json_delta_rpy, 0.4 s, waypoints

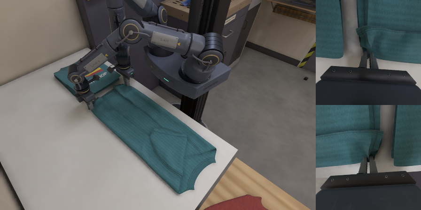R 315 -141 18, 1 0 -100, 17 -98 1, 6. L 565 -97 17, -1 0 -100, -17 98 0, 7. Base. Camera 659 628 756, -40 -53 -75, -80 60 0

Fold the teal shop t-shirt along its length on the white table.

{"right": {"position": {"x": -0.6, "y": 2.7, "z": 13.3}, "rotation": {"roll": 0.3, "pitch": 0.5, "yaw": 0.0}, "grip": 0.01}, "left": {"position": {"x": -1.0, "y": 3.2, "z": 12.8}, "rotation": {"roll": -0.3, "pitch": -0.3, "yaw": 0.0}, "grip": 0.07}}
